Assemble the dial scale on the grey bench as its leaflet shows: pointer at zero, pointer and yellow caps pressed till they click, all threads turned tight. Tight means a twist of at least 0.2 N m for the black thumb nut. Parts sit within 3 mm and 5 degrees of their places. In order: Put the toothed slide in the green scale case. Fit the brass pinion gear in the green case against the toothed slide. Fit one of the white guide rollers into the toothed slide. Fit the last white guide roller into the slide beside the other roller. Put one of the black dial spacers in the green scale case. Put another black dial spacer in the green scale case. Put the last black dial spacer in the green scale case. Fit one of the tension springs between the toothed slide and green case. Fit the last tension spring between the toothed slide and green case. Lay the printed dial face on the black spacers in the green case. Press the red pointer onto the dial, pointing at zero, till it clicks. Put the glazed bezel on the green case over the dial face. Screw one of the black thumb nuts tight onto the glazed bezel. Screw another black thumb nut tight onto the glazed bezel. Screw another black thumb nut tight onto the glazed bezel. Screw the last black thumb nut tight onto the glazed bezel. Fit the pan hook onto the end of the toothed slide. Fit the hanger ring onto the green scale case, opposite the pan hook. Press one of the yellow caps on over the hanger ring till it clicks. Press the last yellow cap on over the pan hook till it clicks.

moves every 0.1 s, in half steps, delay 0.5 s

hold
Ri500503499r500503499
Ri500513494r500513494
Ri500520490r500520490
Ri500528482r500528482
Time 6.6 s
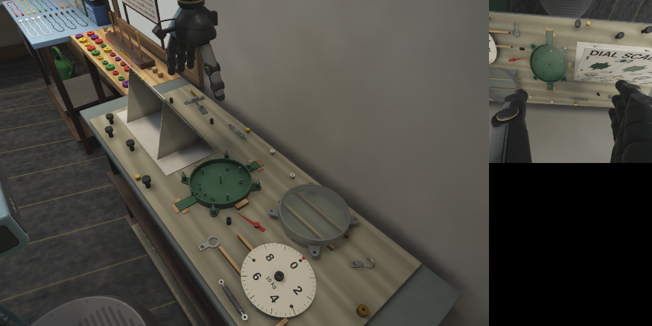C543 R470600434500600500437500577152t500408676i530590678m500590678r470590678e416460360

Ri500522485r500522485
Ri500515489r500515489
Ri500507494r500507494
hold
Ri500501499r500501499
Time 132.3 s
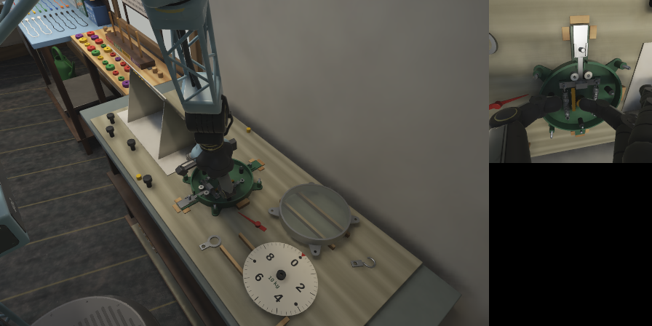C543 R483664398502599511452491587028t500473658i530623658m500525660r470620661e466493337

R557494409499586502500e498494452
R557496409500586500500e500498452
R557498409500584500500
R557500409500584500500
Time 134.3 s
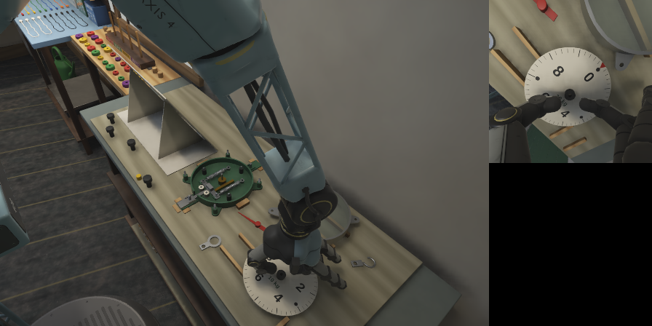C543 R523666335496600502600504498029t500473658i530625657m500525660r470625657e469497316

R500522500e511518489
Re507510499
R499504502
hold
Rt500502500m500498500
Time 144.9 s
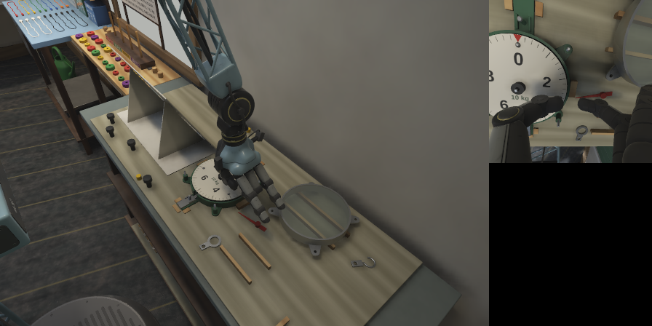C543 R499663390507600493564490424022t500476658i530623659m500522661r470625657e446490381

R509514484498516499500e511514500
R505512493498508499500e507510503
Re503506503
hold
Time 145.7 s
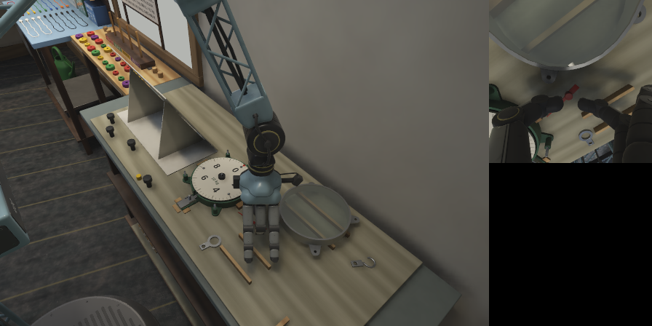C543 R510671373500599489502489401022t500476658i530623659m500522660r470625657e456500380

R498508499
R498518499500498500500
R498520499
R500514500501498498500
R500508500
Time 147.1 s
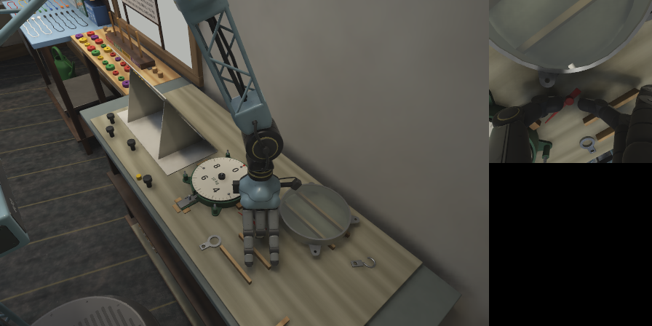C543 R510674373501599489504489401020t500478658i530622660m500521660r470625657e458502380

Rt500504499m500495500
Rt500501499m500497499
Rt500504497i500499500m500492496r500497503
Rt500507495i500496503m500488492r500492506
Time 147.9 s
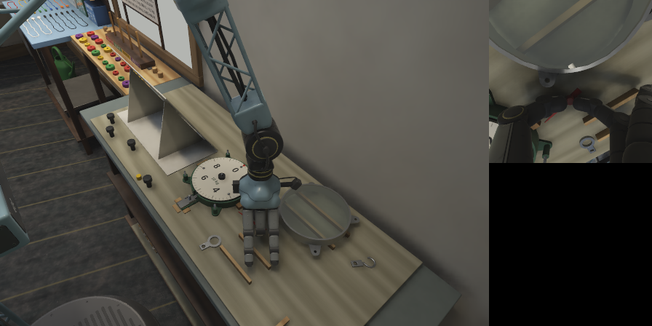C543 R510674373501599489504489401008t500482659i530621661m500514661r470624657e458502380

Ri500498501r500492505
Ri500501499r500492505
R500498500500498500500
R501484498500492500500i500497502r500494503
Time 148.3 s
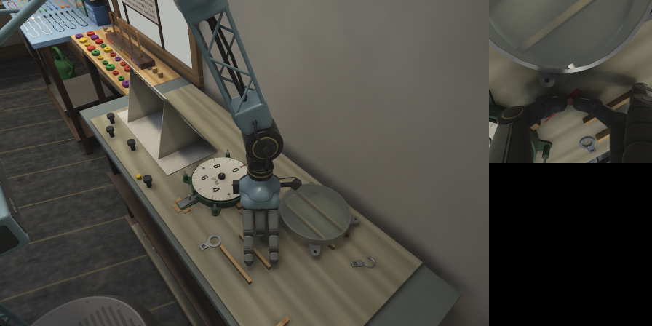C543 R510674373501599489504489401008t500482658i530611668m500514660r470614666e458502380

R501468498500480500500i500495503r500495503
R504454495500456500500
R505450493500434500500i500498501r500496502
R506450492499420502500i500498501r500498501
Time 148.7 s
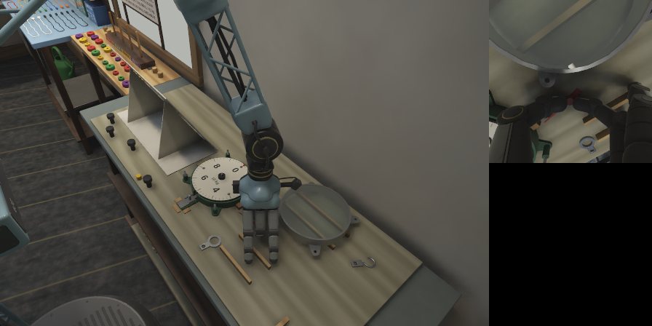C543 R510674373501599490505489401008t500482658i530608670m500514660r470605672e458502380

R508452490499416502500
R510468491500414500500i500498501r500499500
R509484489500412500500
R509496489500412500500
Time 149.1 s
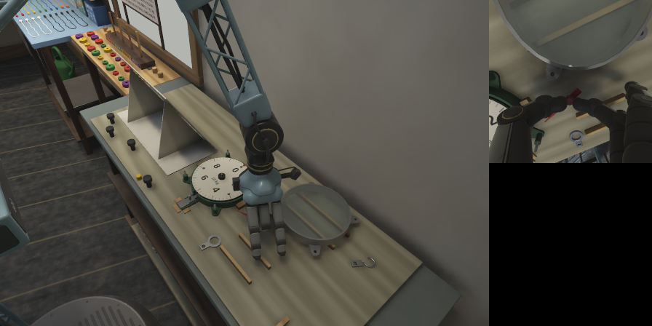C543 R511666372504599490533490406008t500482658i530603673m500514660r470600674e455494374

R509498489500412500500i500498501r500497501
R506500490502414501500
R508500490502414501500
R509498489500412500500
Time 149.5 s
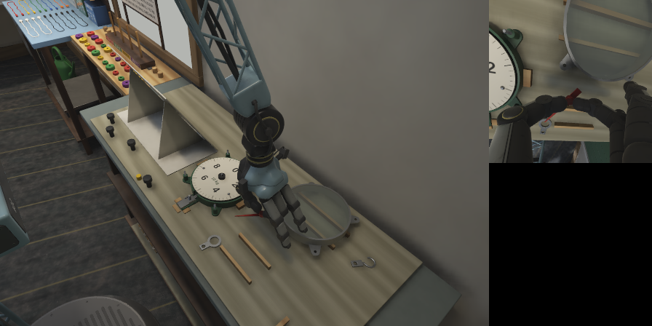C543 R513659370509599494583489445008t500482658i530602674m500514660r470597675e455488362

R508498490500412500500e525510404
R503500497502412501500i500498501
R498500506502414501500
R483500525500414500500
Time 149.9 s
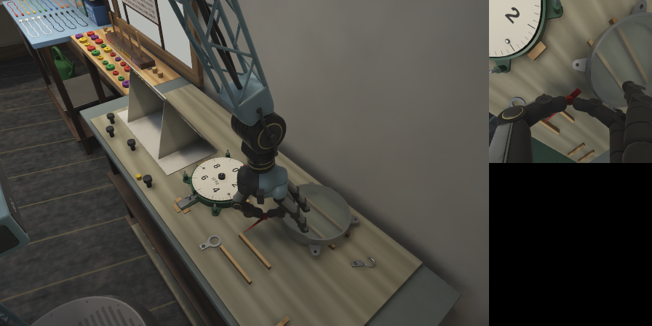C543 R515659368511599501599489505008t500482658i530600674m500514660r470595676e459487346

R468500545500412500500
R458500554500412500500
R457500558500414500500
R455500561501414503500e521528470
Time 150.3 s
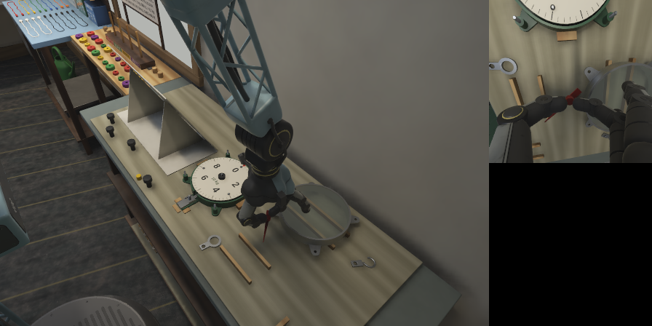C543 R515659368508599507576489564008t500482658i530599675m500514660r470595676e464489328

R455500561499412502500e523534471
R456500560500412500500
R457500562500412500500
R456500564502414501500
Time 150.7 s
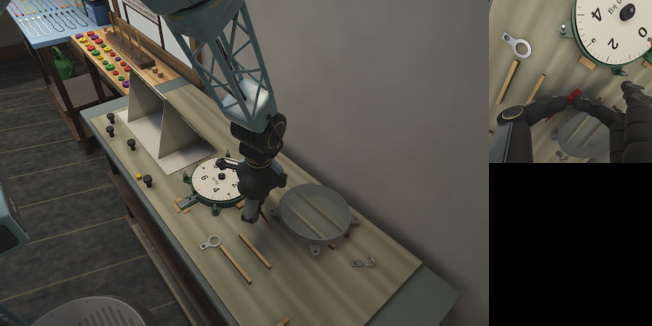C543 R509659376504599510529490595008t500482658i530599675m500514660r470595676e465492322

R457502562501414503500
R456502560499414502500e528542510
R456502560500416500500e527540518
R461502551500430500500e521532522
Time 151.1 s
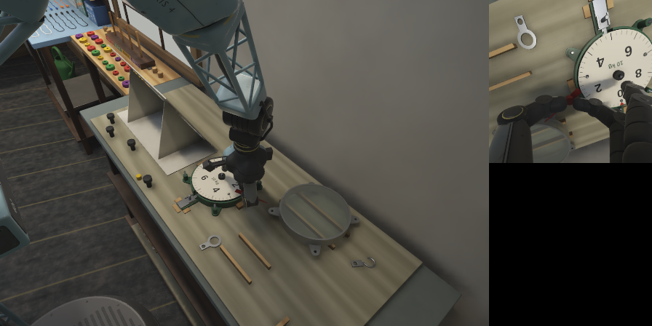C543 R498658391496600509458490590008t500482658i530599675m500514660r470595676e471499318

R471504540500446500500e515526521
R480504528502462501500
R488506519502474501500
R494512510500486500500
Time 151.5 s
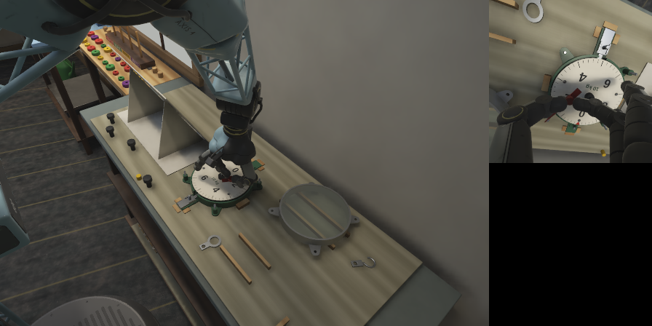C543 R489659404491599505413490548008t500482658i530599675m500514660r470595676e476508320

R496518505500494500500
R497512501500498500500
hold
hold
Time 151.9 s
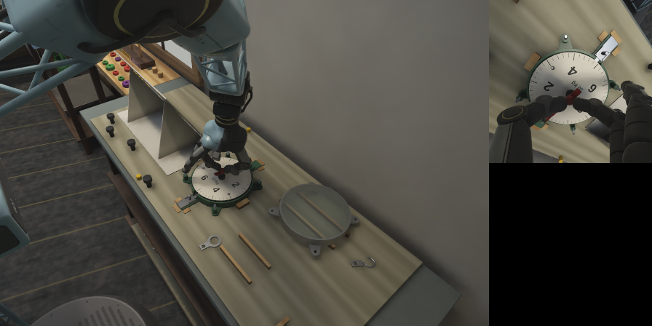C543 R484660410490599502402489519008t500482658i530599675m500514660r470595676e479512324

hold
hold
hold
hold
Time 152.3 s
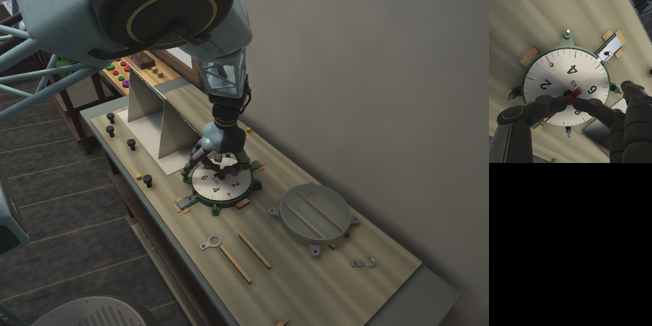C543 R483662410489599502402489516008t500482658i530599675m500514660r470595676e480514325

R500502500
R500506500
R500506500
R499504502
R499502502
R501502503
R501504503
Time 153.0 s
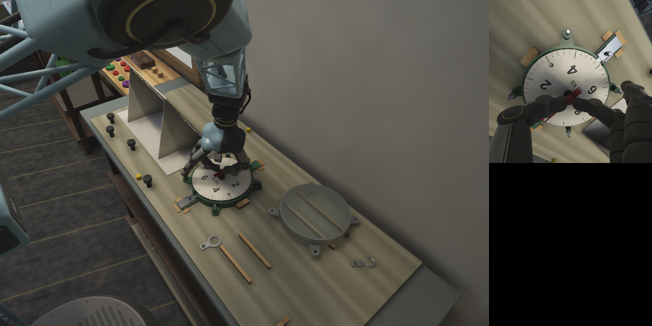C543 R483662410489599502402489516008t500482658i530599675m500514660r470595676e480514325

R499504502
R500504500
R500504500
hold
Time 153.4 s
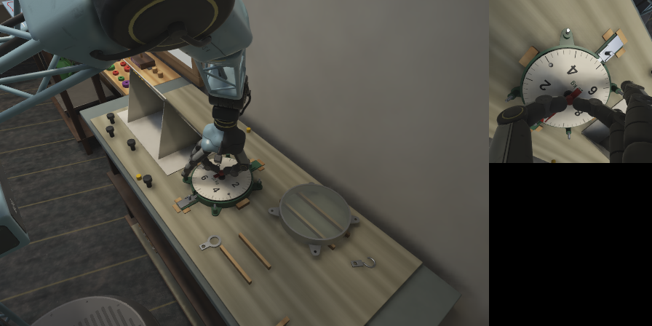C543 R483663411489599502402489516008t500482658i530599675m500514660r470595676e480515326

R498500499
hold
hold
R500500500
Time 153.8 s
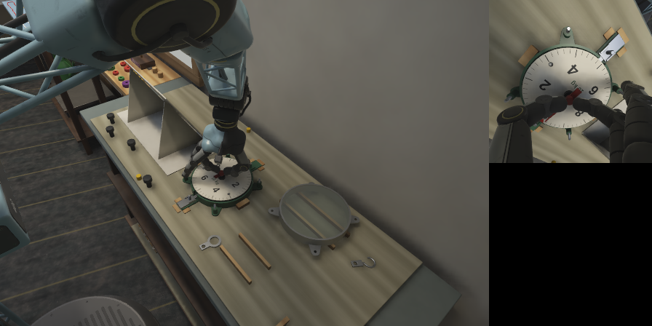C543 R484664411489599502402489516008t500482658i530599675m500514660r470595676e481515326

hold
hold
R500506500t500513493i500500499m500479487r500501499
R500510500t500516490m500475483
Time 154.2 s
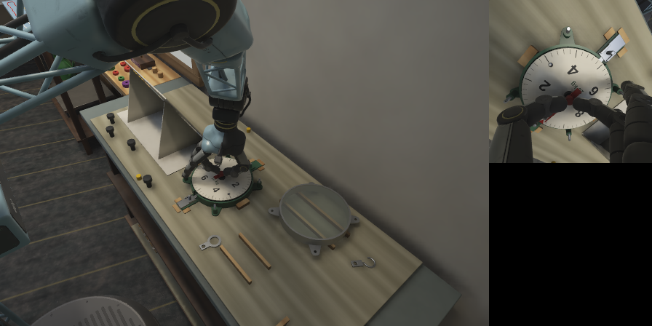C543 R483664411489599502402489516008t500482658i530599675m500514660r470595676e481515326

R500512500i500499500
R500516500i500497501m500474482r500500501
R500518500m500474483r500499501
R498520499t500516490m500474484
R498522499
R498520499500500500500
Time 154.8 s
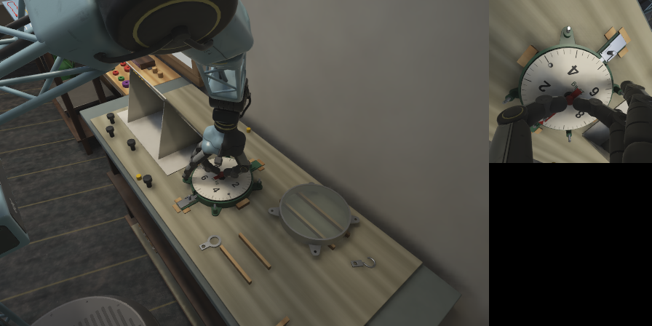C543 R483665411490599502402489516008t500482658i530598675m500514660r470595676e481516327

hold
hold
R498512499
R498506499
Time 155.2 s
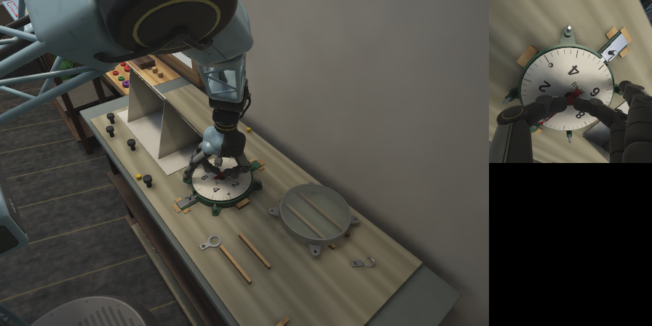C543 R484665411490599502402490516008t500482657i530595676m500514660r470595676e481516327

R500502500
R500498500e503506497
R500498500
R500496500
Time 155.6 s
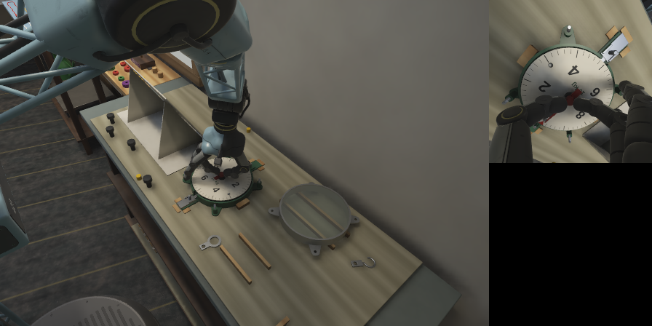C543 R483665411490600502402490516008t500482657i530595676m500514660r470595676e481515327

hold
hold
hold
R500498500
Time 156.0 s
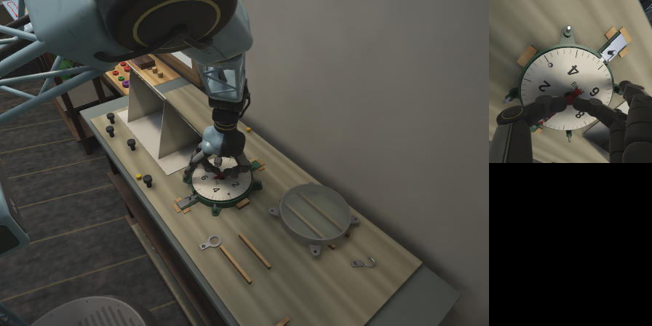C543 R483665411490599502402490516008t500482658i530595676m500514661r470595676e481516326

R500500500t500513492m500480487
Rt500505497m500493496
Rt500499500m500500501
Rm500501500
Rt500498500
Rm500502500
Rt500497500i500507497m500504500r500507497
Ri500516492m500504499r500517491
Rt500499499i500517491r500520489
Ri500516490m500501499r500516490
Rt500501500i500514490r500512491
Rt500501500i500511491
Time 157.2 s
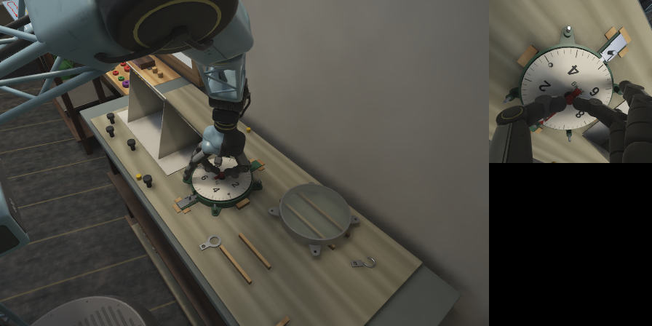C543 R483665411490599502402490516010t500481659i530595676m500515661r470595676e481516326

Ri500508493r500505496
Rr500505496
Rr500505496
R499498497r500505495
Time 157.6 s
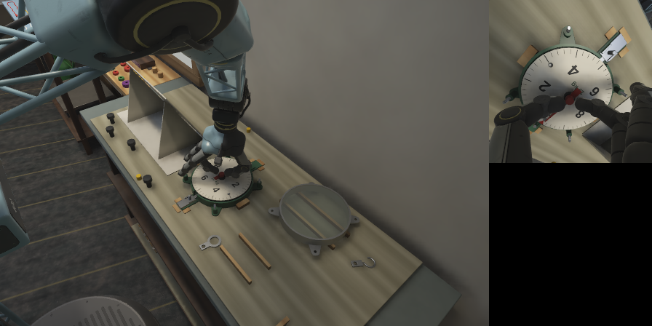C543 R483665411490599502402490516015t500479658i530614666m500518660r470616665e481516326

R499484487
R497472475r500504496
R497472466
R497484464
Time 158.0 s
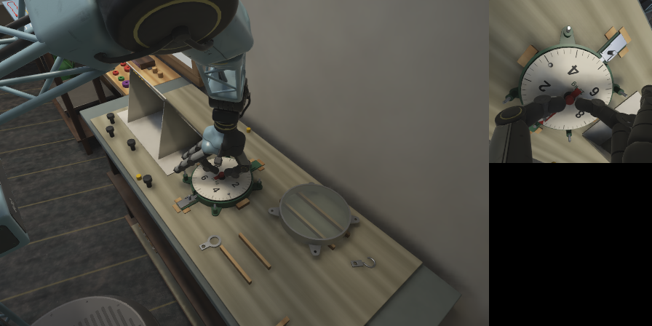C543 R483665411490599502402490516014t500480658i530624657m500518660r470620661e481516326

R497494475
Rr500505496
hold
Rr500503497
